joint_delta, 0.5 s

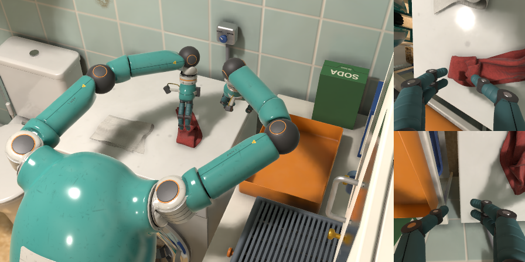R joints 131 77 -93 100 96 -76 -39, 588 -244 978, 31 0 -95, 0 100 0, 40, tips 0 -29 146, 12 28 147, -12 29 147. L joints 127 19 -90 45 -51 97 64, 513 -77 916, -39 -9 -91, 90 19 -40, 43, tips 0 30 146, 12 -30 146, -12 -29 147. Torso joints 384. Base. Camera -610 -613 2181, 63 28 -72, 38 -93 -3

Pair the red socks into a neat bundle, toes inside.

R501419495431531464613501t500499500i500501500m500500500 L543644504722474456546500t500500500i500500500m500500500 B500500500
